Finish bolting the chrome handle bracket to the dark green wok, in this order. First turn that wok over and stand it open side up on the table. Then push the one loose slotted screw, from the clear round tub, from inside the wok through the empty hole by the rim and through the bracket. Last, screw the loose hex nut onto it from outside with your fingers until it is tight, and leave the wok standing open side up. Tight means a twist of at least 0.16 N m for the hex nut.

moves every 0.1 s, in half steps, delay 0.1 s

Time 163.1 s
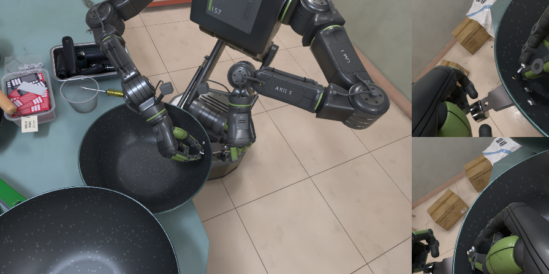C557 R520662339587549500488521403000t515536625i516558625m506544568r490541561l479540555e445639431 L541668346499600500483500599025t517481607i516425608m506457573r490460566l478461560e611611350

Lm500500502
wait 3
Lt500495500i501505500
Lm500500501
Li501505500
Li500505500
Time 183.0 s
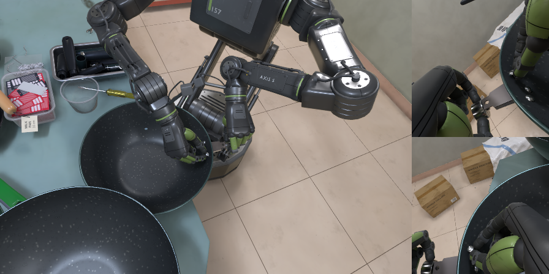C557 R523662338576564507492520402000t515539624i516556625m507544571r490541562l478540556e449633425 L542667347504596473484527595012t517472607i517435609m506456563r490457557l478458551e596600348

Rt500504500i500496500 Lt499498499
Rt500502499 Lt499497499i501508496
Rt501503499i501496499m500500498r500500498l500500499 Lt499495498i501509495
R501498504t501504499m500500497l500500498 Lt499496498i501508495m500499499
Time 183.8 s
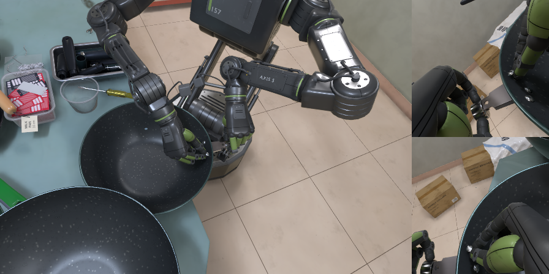C557 R523662339577564507492521402000t515542624i517554626m507544571r490540563l479539557e449633425 L542667347504596473484527595012t516473606i517436608m506455563r490457556l478458551e596600348

hold
hold
hold
R498498504494498499500
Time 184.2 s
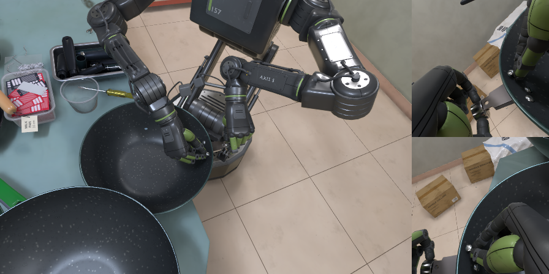C557 R523662339577564508492521402000t515542624i517554626m507544571r490541563l478540557e449634425 L542667347504596473484527595013t516473606i517436608m506455564r490457556l478458551e596600348

R498500504490496500500
R497500502487494500500
R498500501487494500500
R498502501489494498500
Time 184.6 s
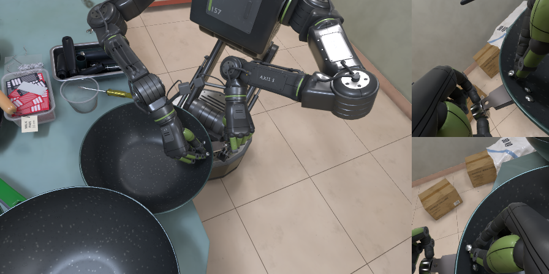C557 R523663339576564506495515401000t515542624i517554626m507544571r490541563l478540557e448635427 L542667347504596473484527595013t516473606i517436608m506455564r490457556l478458551e596600348

R498502501489494498500
R498502501490494500500
R498502501493494500500
hold
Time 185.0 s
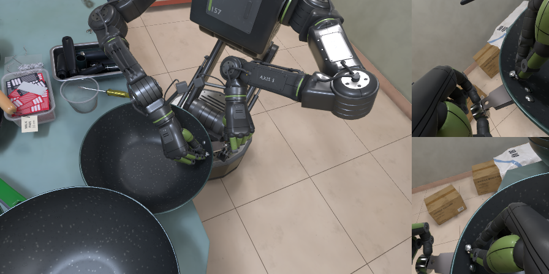C557 R523663339576564504500506400000t515542624i517554626m507544571r490541563l478540557e448638428 L542667347504596473484527595013t516473606i517436608m506455564r490457556l478458551e596600348

R500498503497500500500
hold
hold
R500496503500498510500i500497499
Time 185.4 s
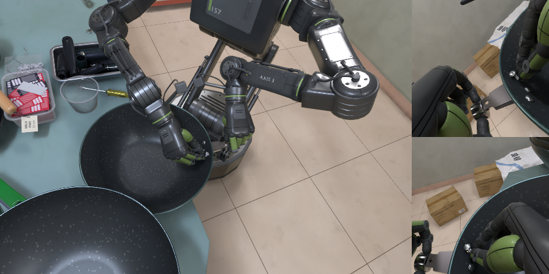C557 R523664339576564503501504400000t515542624i517554626m507544571r490541563l478540557e448638428 L542667347504596473484527595013t516473606i517436608m506455564r490457556l478458551e596600348

R501494502500498520500t500499500i499500500m500500501r500500501l501499501
R503490500500496527500t500493500i499505500m500500503r500500502l501499502
R503490500500494533500t500491500i499508500l500499503
R506490501499496536500t500492500m500500502r500500502l500500502
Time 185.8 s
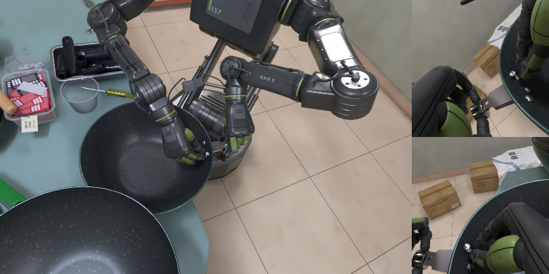C557 R523663339567574505502505400000t515540624i516555626m507544572r490541564l479539558e448634426 L542667347504596473484527595013t516473606i517436608m506455564r490457556l478458551e596600348

R507488500498498537500
R507486500499496538500
R508488501501494537500
R508488501499494536500
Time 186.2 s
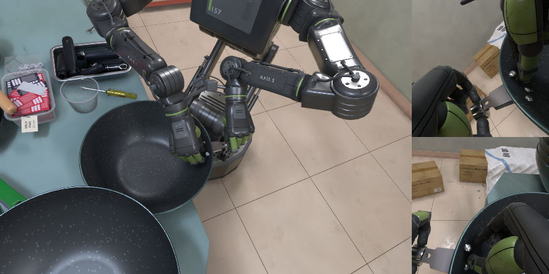C557 R523662338544590507504505400006t515532624i515561626m507544574r490541566l479539560e452624419 L542667347504596473484528595013t516473606i517436608m506455564r490457556l478458551e596600348

R510490500499494536500e533454470
R511492502500496533500
R511492502499498531500
R508496504498498524500
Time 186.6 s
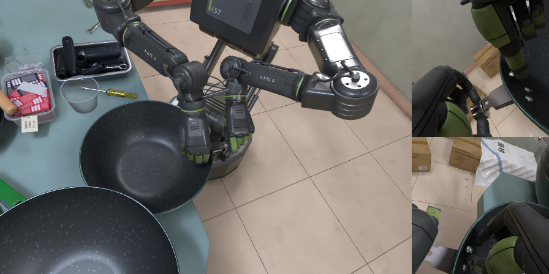C557 R525661338516598508506507400006t515532624i515562626m507544574r490541566l479539560e460613411 L542667347504596473484527595013t516473606i517436608m506455564r490457556l478458551e596600348

R507496502498498517500
R504498502
R501498502
Lt500498500i501506497
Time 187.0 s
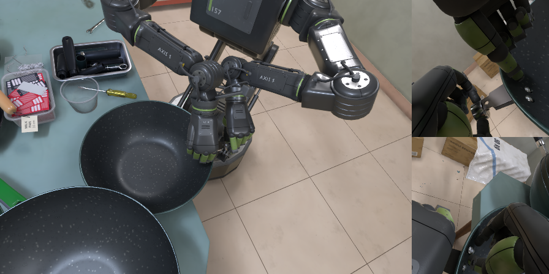C557 R526661338505600507506507400006t515532624i515562626m507544574r490541566l479539560e463611410 L542667347504596473484527595013t516473606i517436608m506455564r490457556l478458551e596600348

hold
hold
R502498509496502501500
R504498512493506500500
R504498509492508499500
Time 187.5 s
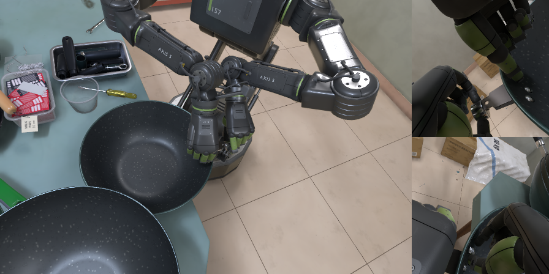C557 R526661339505600506506506400006t515532624i515562626m507544574r490541566l479539560e463611410 L542667347504596473484527595013t517473607i517436608m506455564r490457556l478458551e596600348

R504500505492506499500
R502500503494502499500
hold
hold
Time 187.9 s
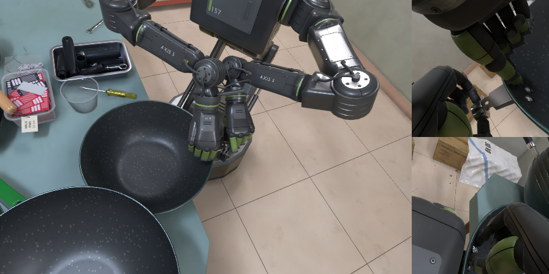C557 R527661339505600500501500400006t514532624i515561626m507544574r490541566l479539560e462612411 L542667347504596473484527595013t517473607i517436608m506455564r490457556l478458551e596600348

R500500503496498498500t502505500i501494500
R500500503493496498500t501505500
Rt501505500i501493500
R501500504499498498500t501501500i501496499
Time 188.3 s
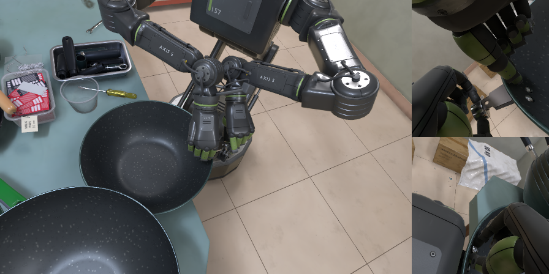C557 R527661339506600498503498400002t514535624i516559626m507544574r490541566l479539560e461613411 L542667347504596473484527595013t517473607i517436608m506455564r490457556l478458551e596600348

Rt501504498i501493497m500500499r500500499l500500499
Rm500500497r500500497l501500497
R501498502t501506498i501493498
Rt501506499m500500497r500500497l501500497
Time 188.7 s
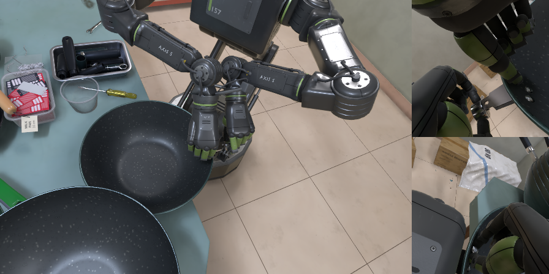C557 R527661339507600497503497400001t514535624i516557626m507544573r490541565l479539558e460613412 L542667347504596473484527595013t517473607i517436608m506455564r490457556l478458551e596600348

hold
Rm500500498r500501498l500501499
hold
Lt500497498i501507496
Lt501496498i502508496
Lt501495498i502509496m500500499
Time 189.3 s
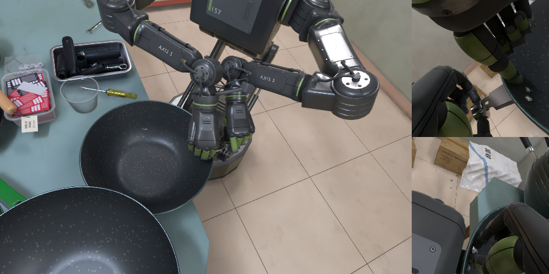C557 R527661339507600497503497400001t514535625i516556626m507544569r490541561l479540555e460613411 L542667347504596473484527595012t517472607i518436608m506455564r490457556l478458551e596600348

Lt501494498i502510495
Lt500493497
Li502511494l500500499
R500498503502502499500
R498496501504502495500
R496496501506500488500
R493498500507500482500
